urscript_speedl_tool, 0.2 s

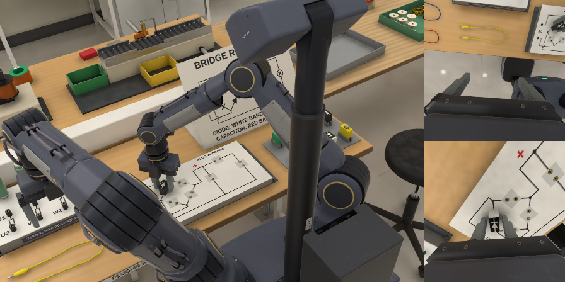R -218 972 936, 0 100 0, 96 0 -27, 34. L -379 725 643, 0 100 0, 87 0 49, 110. Base. Camera 1015, -5 65 76, 100 8 0

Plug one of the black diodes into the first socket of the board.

speedl(in_tool([-0.001, 0.002, -0.001, 0.00, 0.00, 0.00]), a=5) # right
rq_move(158) # right
speedl(in_tool([-0.002, 0.001, -0.001, 0.00, 0.00, 0.00]), a=5) # left
rq_move(0) # left
set_base([0.000, 0.000, 0.00])
